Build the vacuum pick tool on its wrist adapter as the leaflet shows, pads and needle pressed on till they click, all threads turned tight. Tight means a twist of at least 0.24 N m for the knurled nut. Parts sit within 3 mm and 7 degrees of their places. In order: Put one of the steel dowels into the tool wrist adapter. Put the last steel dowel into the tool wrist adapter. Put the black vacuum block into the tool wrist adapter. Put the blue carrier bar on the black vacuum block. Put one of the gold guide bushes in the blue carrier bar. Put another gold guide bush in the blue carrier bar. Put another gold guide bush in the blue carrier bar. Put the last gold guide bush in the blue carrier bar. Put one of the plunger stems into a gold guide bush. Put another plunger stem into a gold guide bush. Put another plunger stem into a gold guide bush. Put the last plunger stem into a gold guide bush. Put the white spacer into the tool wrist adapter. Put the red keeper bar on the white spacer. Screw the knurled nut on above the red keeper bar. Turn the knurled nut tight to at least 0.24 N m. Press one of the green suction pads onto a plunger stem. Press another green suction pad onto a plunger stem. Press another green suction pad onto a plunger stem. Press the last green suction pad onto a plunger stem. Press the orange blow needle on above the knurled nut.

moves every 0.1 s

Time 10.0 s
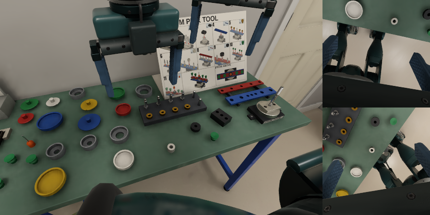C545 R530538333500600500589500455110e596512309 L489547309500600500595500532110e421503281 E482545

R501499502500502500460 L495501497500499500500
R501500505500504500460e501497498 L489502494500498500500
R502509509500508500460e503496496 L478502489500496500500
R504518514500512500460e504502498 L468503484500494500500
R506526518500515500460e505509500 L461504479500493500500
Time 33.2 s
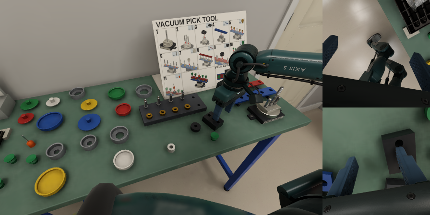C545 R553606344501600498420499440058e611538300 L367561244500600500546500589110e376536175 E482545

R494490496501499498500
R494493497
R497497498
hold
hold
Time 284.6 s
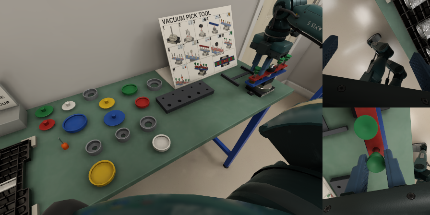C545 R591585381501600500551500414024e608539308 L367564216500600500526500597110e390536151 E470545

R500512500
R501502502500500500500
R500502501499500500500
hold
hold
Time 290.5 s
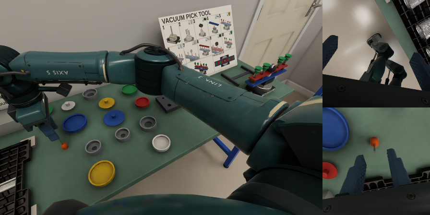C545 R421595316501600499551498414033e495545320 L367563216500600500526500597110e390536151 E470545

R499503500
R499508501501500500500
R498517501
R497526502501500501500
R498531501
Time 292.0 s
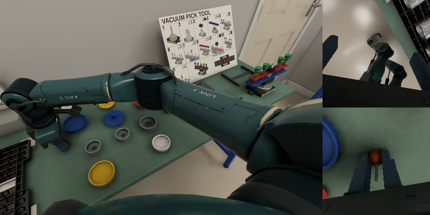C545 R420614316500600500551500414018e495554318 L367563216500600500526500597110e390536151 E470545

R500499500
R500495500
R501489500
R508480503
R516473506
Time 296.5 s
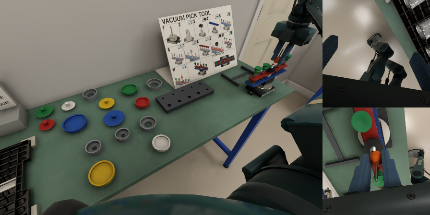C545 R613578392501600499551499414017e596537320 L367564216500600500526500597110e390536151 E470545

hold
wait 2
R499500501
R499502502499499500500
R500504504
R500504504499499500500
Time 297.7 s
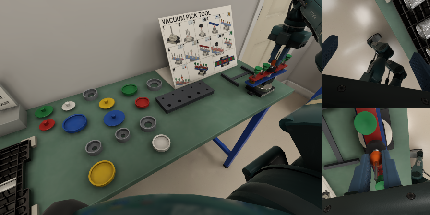C545 R612582393501600498552497414017e594537322 L367564216500600500526500597110e390536151 E470545

R501506501
R501507501
R501508501
R501509501
R501509501
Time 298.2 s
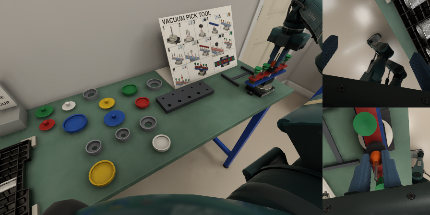C545 R612583393501600498552498415017e594538322 L367564216500600500526500597110e390536151 E470545

R501509501
R501508501
R501510501
R501511501
R501512501
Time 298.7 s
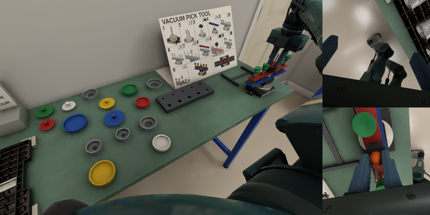C545 R613585394501600498552498414018e594538322 L367564216500600500526500597110e390536151 E470545

R501512501
R501512501
R501501501
hold
hold
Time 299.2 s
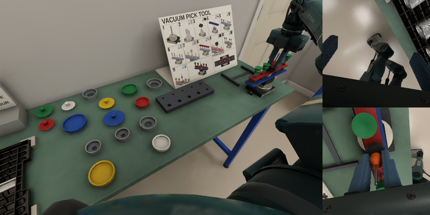C545 R612585393501600497552497415017e594538322 L367564216500600500526500597110e390536150 E470545

hold
hold
hold
R500500500500500500500
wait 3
R500500500500500500533
hold
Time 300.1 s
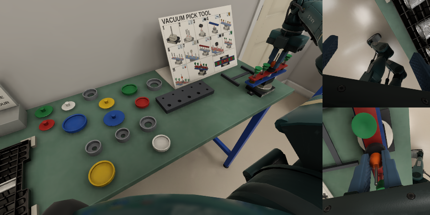C545 R612585393501600497552497415018e594539322 L367564216500600500526500597110e390536151 E470545

hold
hold
hold
hold
R501499500
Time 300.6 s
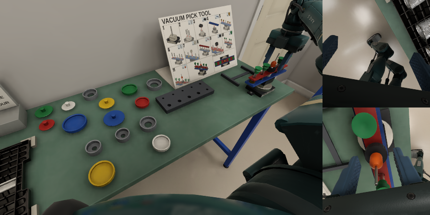C545 R612585393501600497552497415050e594539322 L367564216500600500526500597110e390536151 E470545

R501495501
R500489501
R500481501
R500475500
R500474500
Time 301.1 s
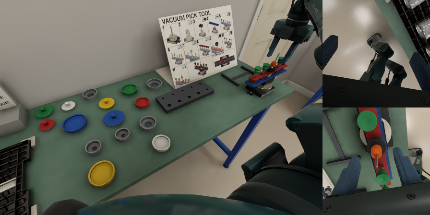C545 R613576393501600497552497414050e592535323 L367564216500600500526500597110e390536151 E470545

R501474499
R503471500
R506471500
R506480499e468472513
R504491499e480484506
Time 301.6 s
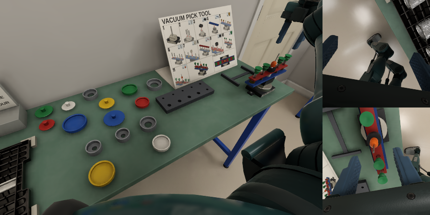C545 R615562393501600498552498414050e582523328 L367564216500600500526500597110e390536151 E470545

R502498500
R501501500500500500500
hold
hold
R501500499e515507493
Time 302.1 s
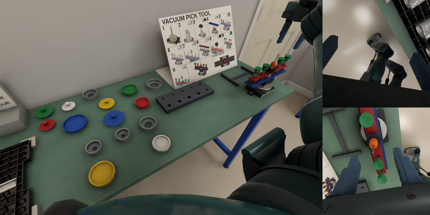C545 R615562393501600498552498414050e580522329 L367564216500600500526500597110e390536150 E470545

R502500494
R504499482
R505499473
R506499464
R506500458
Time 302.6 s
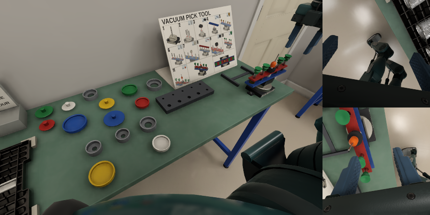C545 R617562380501600498552498414050e603532313 L367564216500600500526500597110e390536150 E470545

R506500459
R505500467
R504500475
R503500482500500500500e510501482 Le501500500
R503499488e507499487 Le501500500
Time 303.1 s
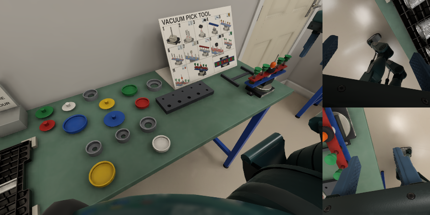C545 R620563365501600498552498414050e614538297 L367565216500600500526500597110e390537150 E470545

R501500494
hold
R500500500
hold
hold
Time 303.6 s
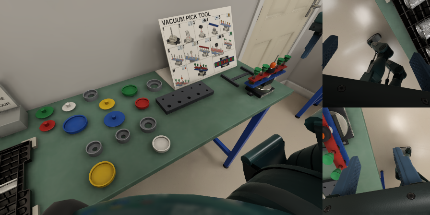C545 R620563364501600498552498414050e615538296 L367565216500600500526500597110e390537150 E470545

hold
hold
hold
hold
hold
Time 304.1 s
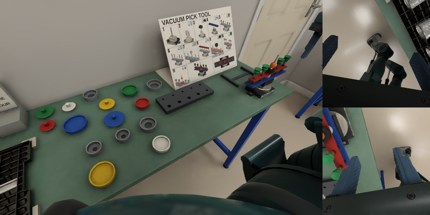C545 R620563364501600498552498414050e615538296 L367565216500600500526500597110e390537150 E470545

done
